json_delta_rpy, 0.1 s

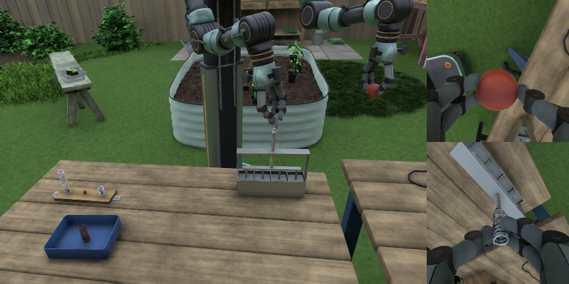R 596 -195 263, 24 12 -96, -39 92 2, 8, tips 0 -13 145, 12 11 146, -12 14 147. L 598 196 269, 0 0 -100, 96 -28 0, 38, tips 0 28 145, 12 -27 146, -12 -26 146. Base. Camera 1196 -645 618, -79 35 -50, 43 90 -4

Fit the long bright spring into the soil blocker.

{"right": {"position": {"x": 0.2, "y": -0.3, "z": -2.5}, "grip": 0.00}, "left": {"grip": 0.18}}
